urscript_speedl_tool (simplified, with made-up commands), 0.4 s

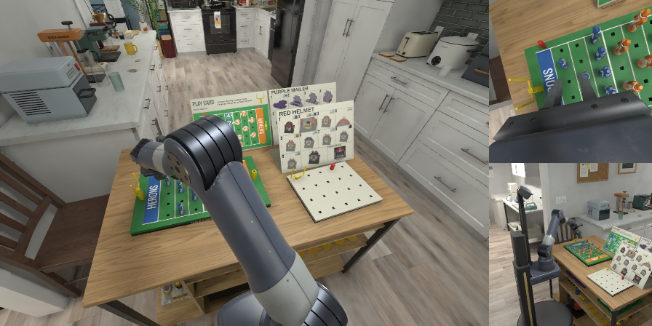R -305 571 540, -13 87 48, 97 0 25, 34. Base. Head -14 44. Camera 726, 0 69 72, 100 0 0

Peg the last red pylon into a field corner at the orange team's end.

speedl(in_tool([-0.010, 0.275, -0.005, 0.01, -0.05, -0.02]), a=5)
rq_move(176)
set_base([0.000, 0.000, 0.000])
set_head([0.00, 0.00])
